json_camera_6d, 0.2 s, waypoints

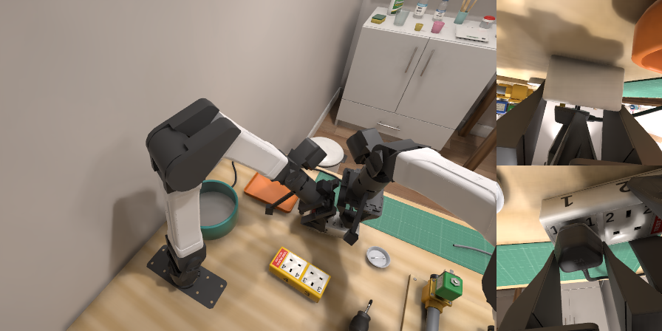R 266 131 693, 7 44 90, -95 -25 20, 49. L 199 146 728, 72 61 32, 30 -69 66, 60. Camera 1447, 0 -69 -72
{"right": {"position": [0.266, 0.131, 0.693], "rotation": [-0.312, 0.864, -0.394, -0.947, -0.252, 0.199], "gripper": 0.049}, "left": {"position": [0.199, 0.146, 0.728], "rotation": [-0.623, 0.385, 0.681, 0.295, -0.690, 0.661], "gripper": 0.060}}

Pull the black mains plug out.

{"right": {"position": [0.267, 0.130, 0.693], "rotation": [-0.327, 0.854, -0.406, -0.944, -0.274, 0.185], "gripper": 0.039}, "left": {"position": [0.199, 0.146, 0.728], "rotation": [-0.622, 0.385, 0.681, 0.296, -0.690, 0.660], "gripper": 0.050}}
